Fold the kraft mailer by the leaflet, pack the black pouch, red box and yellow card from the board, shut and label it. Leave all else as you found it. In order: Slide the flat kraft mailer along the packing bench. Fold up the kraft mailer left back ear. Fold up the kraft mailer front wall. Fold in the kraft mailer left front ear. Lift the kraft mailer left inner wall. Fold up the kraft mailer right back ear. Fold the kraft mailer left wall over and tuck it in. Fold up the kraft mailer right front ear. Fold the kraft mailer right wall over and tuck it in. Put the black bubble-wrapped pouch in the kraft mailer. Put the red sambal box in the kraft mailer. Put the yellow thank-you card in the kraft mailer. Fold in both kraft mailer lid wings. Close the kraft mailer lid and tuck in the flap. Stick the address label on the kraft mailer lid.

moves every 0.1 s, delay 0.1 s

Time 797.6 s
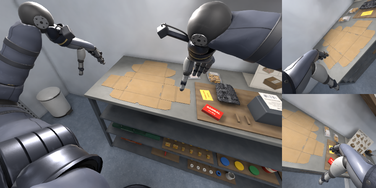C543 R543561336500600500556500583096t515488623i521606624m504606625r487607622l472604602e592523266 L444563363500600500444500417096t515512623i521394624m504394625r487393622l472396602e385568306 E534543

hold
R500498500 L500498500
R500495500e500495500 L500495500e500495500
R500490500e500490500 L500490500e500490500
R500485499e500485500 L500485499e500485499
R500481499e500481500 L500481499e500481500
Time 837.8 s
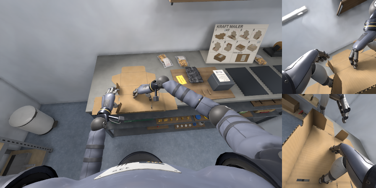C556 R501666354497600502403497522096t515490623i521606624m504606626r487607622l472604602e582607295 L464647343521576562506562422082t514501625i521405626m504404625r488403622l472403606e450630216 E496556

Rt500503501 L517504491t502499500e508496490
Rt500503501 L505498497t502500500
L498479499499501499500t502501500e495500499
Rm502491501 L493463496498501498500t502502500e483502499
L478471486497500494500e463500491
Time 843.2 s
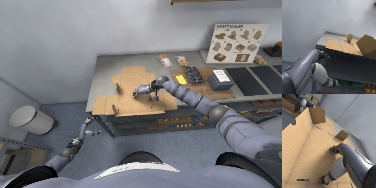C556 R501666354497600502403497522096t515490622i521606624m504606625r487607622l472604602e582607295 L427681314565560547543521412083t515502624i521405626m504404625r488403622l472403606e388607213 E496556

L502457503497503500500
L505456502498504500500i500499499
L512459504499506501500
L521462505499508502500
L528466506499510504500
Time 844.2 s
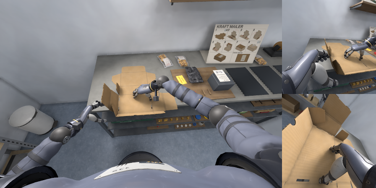C556 R502666354497600502403497522096t515490622i521606624m504606625r487607622l472604602e582607296 L448644318567569527517521404084t515502624i521403625m504404625r488403622l472403606e386604211 E496556

L544493506499504507500i501500501
L541497505500503507500i501501501
L526499503500502504500
L506501502
L482502500500499497500e479485497
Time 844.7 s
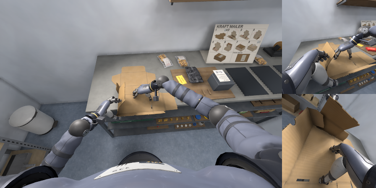C556 R501666354497600502403497522096t515490622i521606624m504606625r487607622l472604602e582607296 L468641320560577522508521403084t515502624i521403626m504404625r488403622l472403606e402619216 E496556

L463503497500498494500i500502500e462471492
L456506495500498493500
L457508493501497493500
Rm502493501 L460505489502495496500
L465499485503494499500
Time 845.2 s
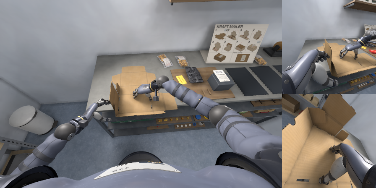C556 R502666354497600502403497522096t515490622i521606624m504606625r487607622l472604602e582607296 L451642317566571525513521403083t515502624i521405626m504404625r488403622l472403606e386605212 E496556

L477487481505494504500i500499500
Rm502493502 L487477479507495509500
L495483486504496507500
L499495496501498503500
hold
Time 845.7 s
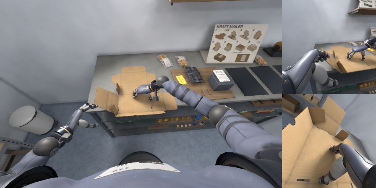C556 R501666354498600502403498522096t515490622i521606624m504607625r487607622l472604602e581607296 L439636308558572537521531407083t515502624i521404626m504404625r488403622l472403606e387596195 E496556

hold
hold
Rm501493503
hold
hold
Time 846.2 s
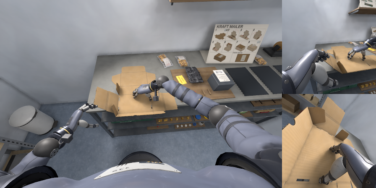C556 R502666354498600502403498522096t515490622i521606624m504607625r487607622l472604602e582607296 L439636308558573537521531407084t515502624i521404626m504404625r488403622l472403606e388597195 E496556

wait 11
Rm501492501
hold
hold
hold
Rm501493502
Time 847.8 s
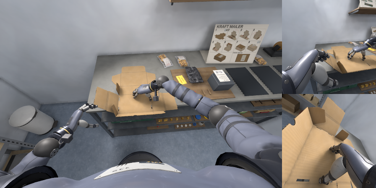C556 R501666354498600502402498522096t515490622i521606624m504606625r487607622l472604602e582607296 L439636308558573537521531407084t515502624i521404626m504404625r488403622l472403606e388597194 E496556

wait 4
R503491497 L513499510500505506500
R504471497m502493503 L527499517500509512500
R508456503501497501500t500498501m501500501 L532498520501510514500
R516456503503495504500t499497500m499505499 L532498518501510514500
R525465504504492506500t499497500m499506498 L532498517501510514500
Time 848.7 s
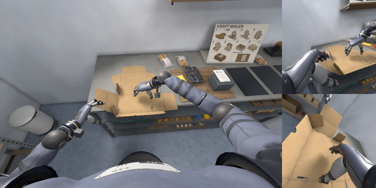C556 R504655353499600501402498520096t516491623i521606624m505600627r487607622l472604602e586603296 L449636313551580532506533406084t515502624i521404626m504404625r488403622l472403606e390605203 E496556

R531475505506489508500 L532498518500510514500
R534481506506488510500 L531500519499510514500
R534483507506488510500 L530503520499509514500
R534483507506488510500 L528508522497507514500
R535483506507488510500 L525512523494506514500
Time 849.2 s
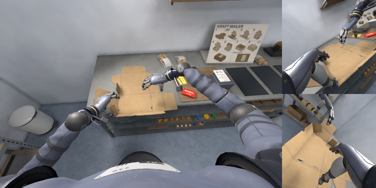C556 R519640356482598511402482500096t515488623i521606624m504606625r487607622l472604602e599598292 L465636323532592524480531407084t515502624i521404626m504404625r488403622l472403606e396618227 E496556

R535483507507488510500e513492495 L521517524491505514500
R532485507506489509500 L518521525490503514500
R519491505504494505500 L517525525490502513500
R505497501501498501500 L516528523491502512500
R500500499 L510532514494502508500
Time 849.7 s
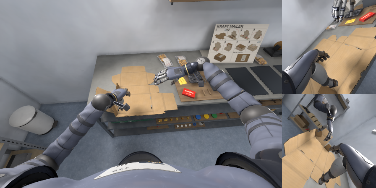C556 R535632359463592516408467478096t515488623i521606624m504606625r487607622l472604602e605595289 L475647336508600506467508406084t515502624i521404626m504404625r488403622l472403606e410623254 E496556

L504534506
L501523501
L500508499500500500500
hold
hold
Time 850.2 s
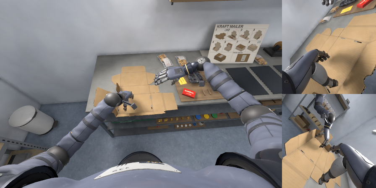C556 R535632359464592516408468478096t515488623i521606624m504606625r487607622l472604602e605595289 L478660340500600500465500406084t515502624i521404626m504404625r488403622l472403606e416624259 E496556

hold
hold
L500499498
hold
hold
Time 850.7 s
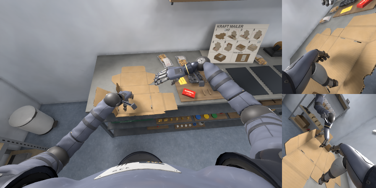C556 R535632359464592516408468478096t515488623i521606624m504606625r487607622l472604602e605595289 L478660340500600500465500406084t515502624i521404626m504404625r488403622l472403606e416624258 E496556

hold
Rm500499500
Ri498500500m499483499r500493501l500499501
Ri496500500m500456487r500462496l502480507
Ri495500500m501444463r502437470l505449498
Rm502461456r502448450l507439471
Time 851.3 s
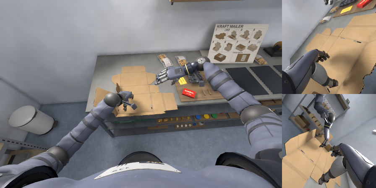C556 R535632359464592516408468478086t515488623i518606624m504572618r487579621l473590608e605595289 L478660340500600500465500406084t515502624i521404626m504404625r488403622l472403606e416624258 E496556

Rm501483469r502477452l504462454
Rm501496489l501488464
Rm501499493l500499486
Rl501500498
R504501503501497502500t500508501i499492501l501501496 L500505500
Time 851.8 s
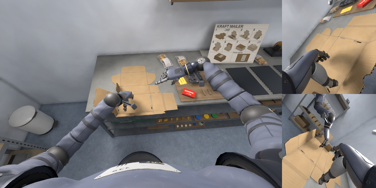C556 R535632359464592516408468478071t515488623i516604624m506544576r490540567l478538563e605595289 L478660340500600500465500406084t515502624i521404626m504404625r488403622l472403606e416624258 E496556

R512502509504492506500t500512501i499488501 L501514499
R517502514506489509500t500514501i500489500 L502519499500499500500
R518502515507488510500t500513500i500494499 L501516500
R519502514507488510500t500513500i500492499 L500509500503500500500
R519502515507488509500t500513500i500489500 L499506497508500501500
